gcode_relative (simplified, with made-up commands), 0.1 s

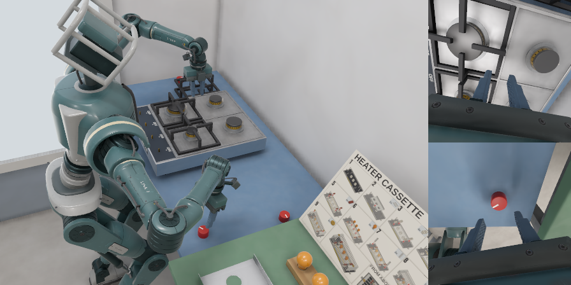R 273 -350 82, -21 -5 -98, 25 -97 -1, 54. L 478 214 190, 0 -3 -100, 100 0 0, 30. Base. Camera -85 -1105 1066, 35 70 -62, 91 -41 6

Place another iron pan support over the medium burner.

T2 G91 G1 X10.3 Y23.8 Z-1.4
